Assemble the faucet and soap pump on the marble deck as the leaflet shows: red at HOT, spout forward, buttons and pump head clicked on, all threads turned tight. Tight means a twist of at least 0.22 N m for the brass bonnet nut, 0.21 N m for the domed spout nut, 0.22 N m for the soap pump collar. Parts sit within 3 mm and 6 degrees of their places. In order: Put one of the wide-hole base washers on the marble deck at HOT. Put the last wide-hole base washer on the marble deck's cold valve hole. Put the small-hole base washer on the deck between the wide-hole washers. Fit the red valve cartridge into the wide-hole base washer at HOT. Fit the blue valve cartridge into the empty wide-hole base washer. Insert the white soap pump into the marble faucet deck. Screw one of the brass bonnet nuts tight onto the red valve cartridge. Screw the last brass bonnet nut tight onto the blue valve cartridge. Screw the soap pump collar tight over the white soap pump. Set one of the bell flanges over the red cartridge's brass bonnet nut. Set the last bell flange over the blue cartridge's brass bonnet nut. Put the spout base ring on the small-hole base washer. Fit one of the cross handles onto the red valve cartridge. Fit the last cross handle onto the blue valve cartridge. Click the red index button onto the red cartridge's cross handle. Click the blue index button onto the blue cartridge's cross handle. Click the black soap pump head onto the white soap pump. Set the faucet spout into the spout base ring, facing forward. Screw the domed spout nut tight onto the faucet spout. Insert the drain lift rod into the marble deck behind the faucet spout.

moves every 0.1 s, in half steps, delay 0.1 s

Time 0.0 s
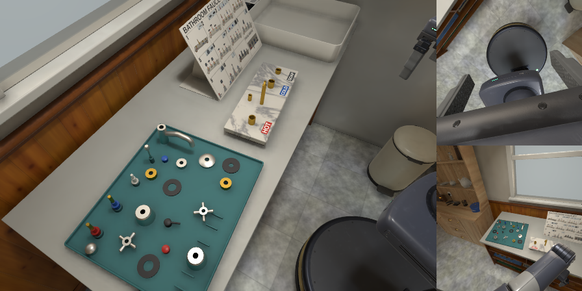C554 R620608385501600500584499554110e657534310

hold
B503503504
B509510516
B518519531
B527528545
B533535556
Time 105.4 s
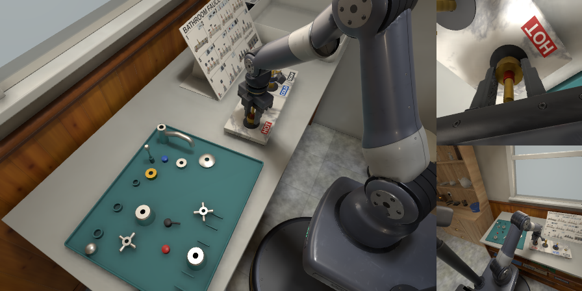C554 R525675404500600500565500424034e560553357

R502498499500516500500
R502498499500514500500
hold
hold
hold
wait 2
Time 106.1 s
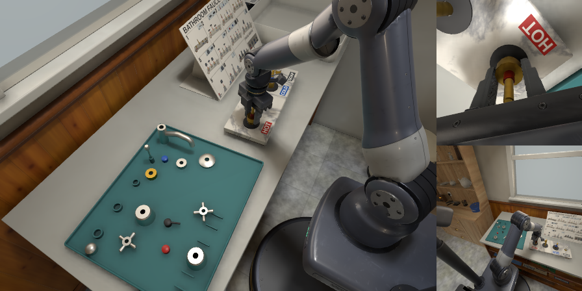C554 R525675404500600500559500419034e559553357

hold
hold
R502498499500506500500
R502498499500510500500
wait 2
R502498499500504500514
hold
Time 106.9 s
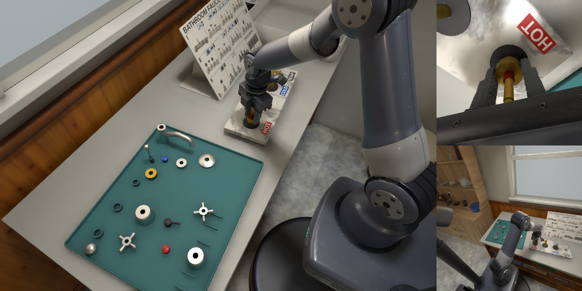C554 R525675404500600500557500418034e559553357

hold
hold
R502496499
R502480499
R501460497
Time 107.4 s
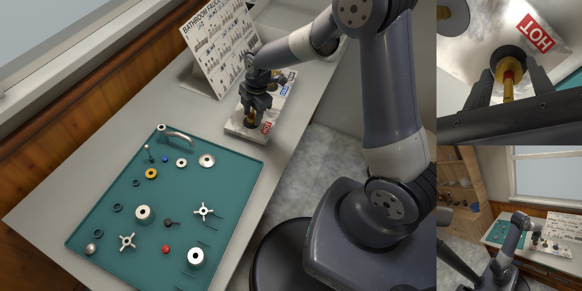C554 R525674404500600500556500417048e560553357

R501444497
R501436497501498502500
R493434488500490500500
R481442476500476500506
R465466456500452500500
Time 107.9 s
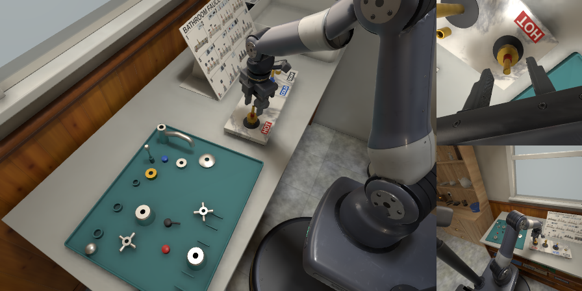C554 R525660403500600501558501419048e564547349

R452490438500432500500
R449504433500424500500
R449510437500422500500
R452512442500422500500
R454512446498422501500
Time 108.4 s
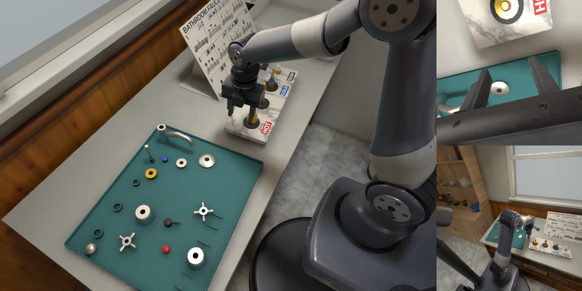C554 R512656388500600501594500466054e561544341

R454512450498424501500
R453512451500422500500
R454512453500422500500
R453510456500422500500
R452510458500422500500
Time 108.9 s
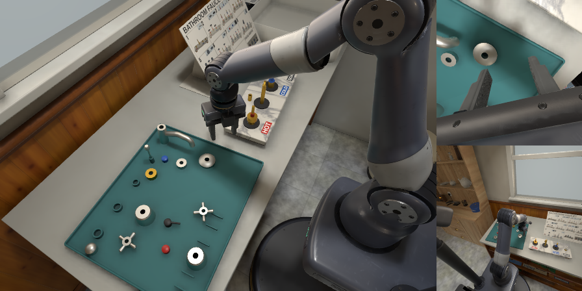C554 R499660374500600500592500539054e554546337

R451512459498424501500
R449512461498424501500
R448510463501422502500
R446510467501422502500
R443510471500422500500
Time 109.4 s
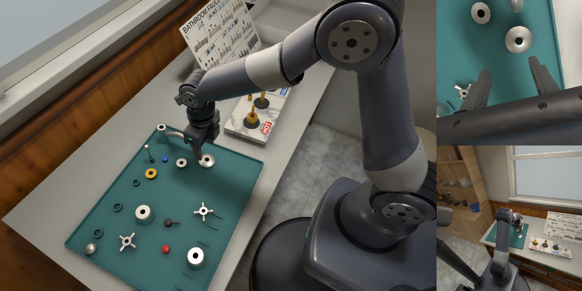C554 R485663363500600500542500591054e545550334

R440510473500422500500
R439510476499422503500
R435512480499422503500
R430512488500422500500
R426512493500422500500
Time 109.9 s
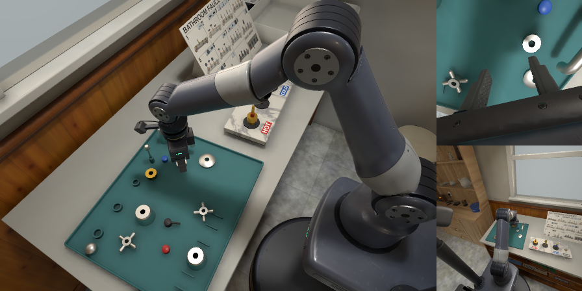C554 R468667356500600500469500595054e534558333

R424516496501424502500
R423524504501426502500
R429532509501432502500
R454538509499456503500
R480536505499482503500
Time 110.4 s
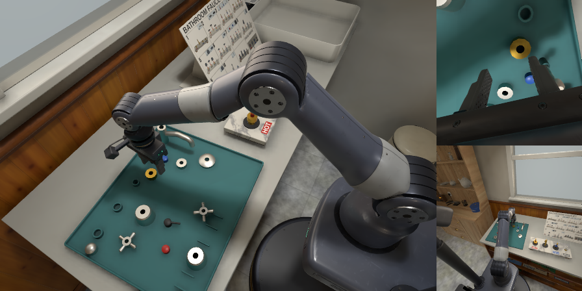C554 R447673355501600500414500552054e519574334

R495522503
hold
R503498501500500500500
hold
hold
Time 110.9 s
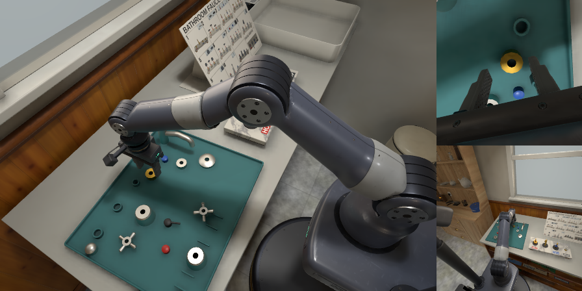C554 R444679356500600500410500544054e516579335

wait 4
R503498501
hold
hold
R501508506
R499518510501498502500
R500528507
R501530502
R503528501
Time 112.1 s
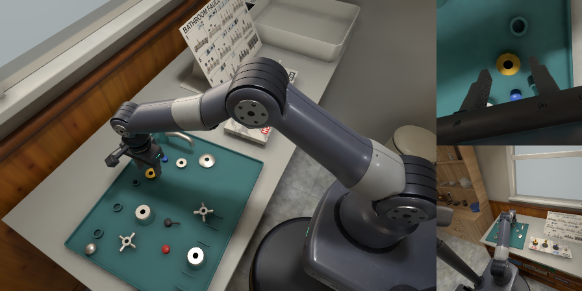C554 R443682357500600500410500544054e515581335

R503520501
R503510501
hold
R502498499
hold
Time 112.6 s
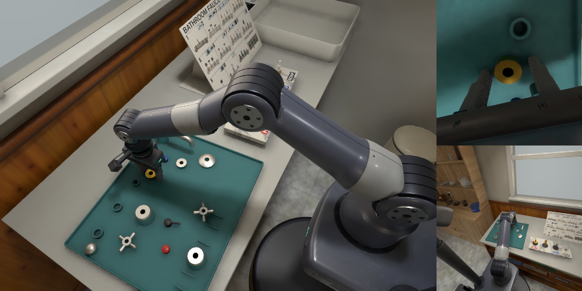C554 R444687357500600500410500544054e514584336

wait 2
R501498502500500500460
R501498502500500500460
R503498501500500500460
R503498501500500500460
R503498501500500500465
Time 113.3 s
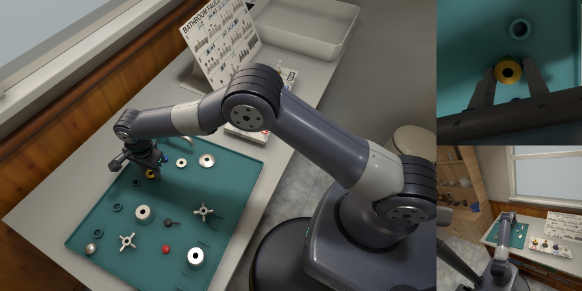C554 R443687357500600500410500544035e514584336

hold
R502488499
R502468499
R504438500500506500500
R505406501500514500500
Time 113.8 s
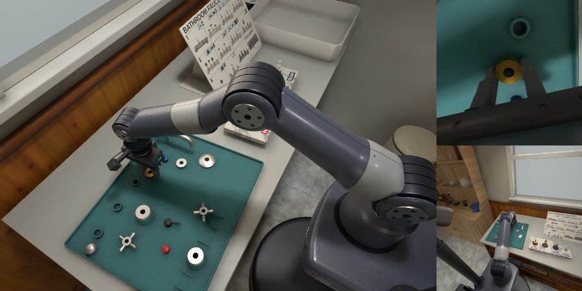C554 R443684357500600500410500544034e515583335

R518392515500520500500
R541396534500524500500
R565420555498526501500
R583452570500528500500
R593474580499528498500
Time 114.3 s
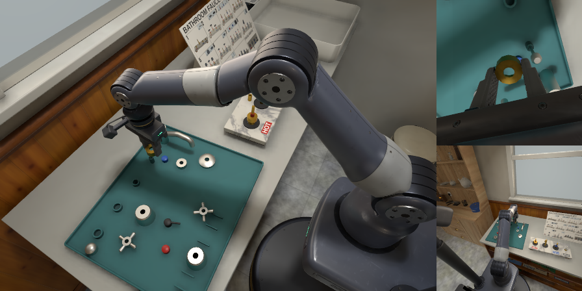C554 R451660364499600500420499560034e526567337

R595482583499530498500
R596484585500532500500
R598484584502532499500
R595484583502532499500
R594484581500532500500
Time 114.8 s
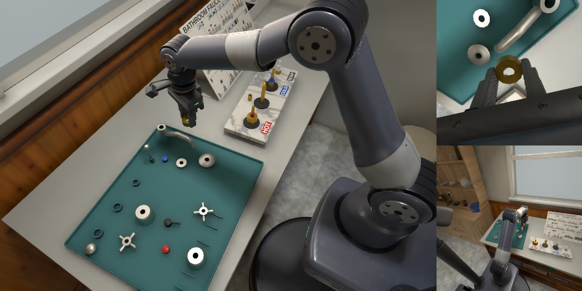C554 R477654387499600500441500581034e541557345

R594484581500534500500
R594484581500534500500
R594484581500532500500
R594484581502532499500
R595486583501532497500
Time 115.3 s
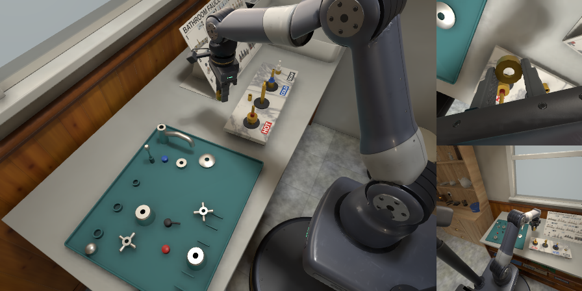C554 R502650410499600500469500595034e555553353

R594486584499532498500
R594486584500530500500
R594484581502528499500
R594484581502528499500
R592490581500526500500
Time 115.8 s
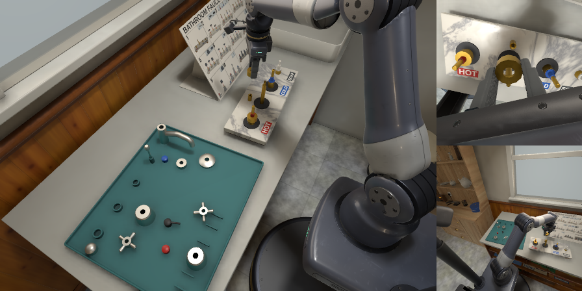C554 R528647433500600500498500600034e565554363

R582514572500522500500
R564548557502518499500
R540564537502512499500
R518556515
R503534501
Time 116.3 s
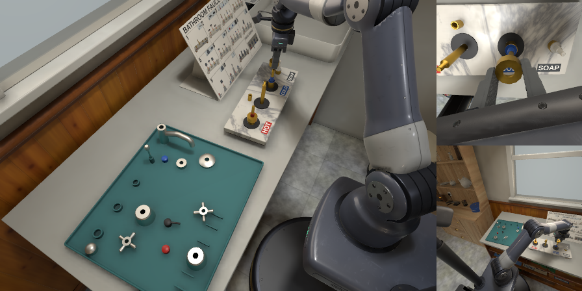C554 R548654450500600500517500599034e572562375

R500514496
hold
R499498498500502500500
hold
hold
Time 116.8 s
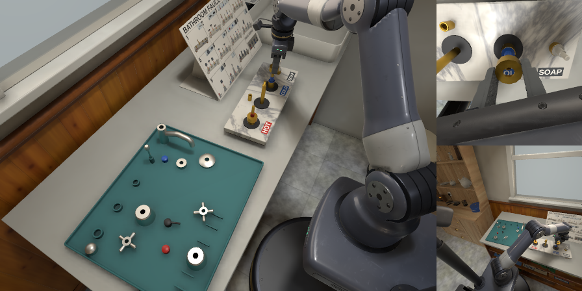C554 R548659450500600500518500598034e571564376

R501498497
R500502496502500499500
R498506497
R499508498
R502508499
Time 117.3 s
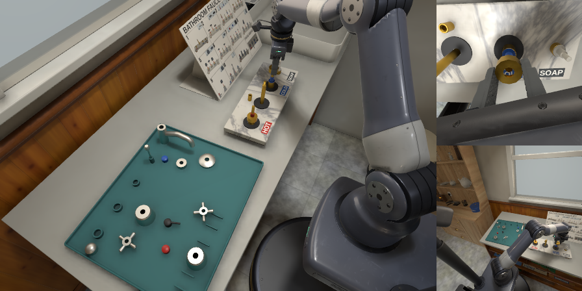C554 R548660450500600501518499598034e571564376

R501510497
R501510497
R501510497
R502508499
R500508500
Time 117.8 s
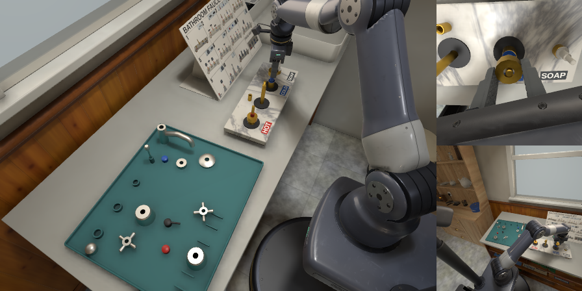C554 R548663450500600501518499598034e571565377

R500510500
R499510498
R501508497
R502508499
R502510499
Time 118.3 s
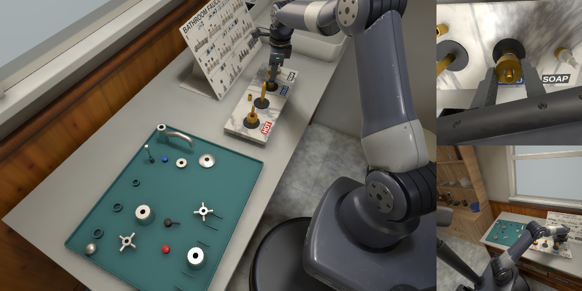C554 R548666450500600501518499598034e570566378

R502510499
R501510497
R501508497
R499508498
R502510499
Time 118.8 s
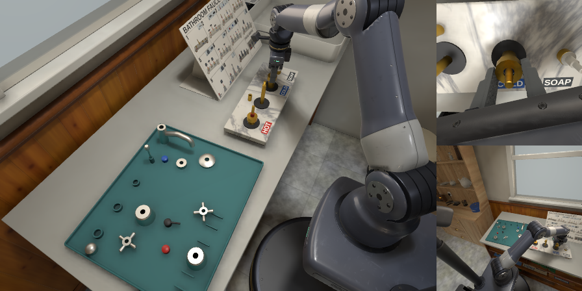C554 R548669450500600501518499598034e570567379

R502510499
R501508497
R499508498
R500508500
R502506499
